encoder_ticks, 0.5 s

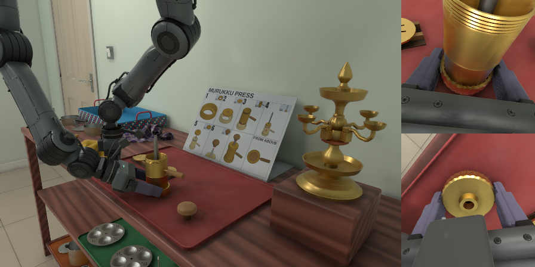R joints 28 -6 -97 53 -44 -46 1, 213 88 22, 0 0 -100, 73 68 0, 73. L joints -6 2 -79 43 36 20 -156, 200 -95 28, 65 -64 -42, -70 -71 0, 73. Torso joints 741. Base. Camera -364 -581 401, 83 49 -28, 51 -86 1
2371,1980,940,2656,1545,1523,2056,73,1980,2069,1148,2533,2457,2276,276,73,741,0,0,2048

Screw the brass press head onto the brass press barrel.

2450,2020,960,2879,1293,1471,2035,62,1981,2069,1146,2533,2455,2274,274,63,741,0,0,2048
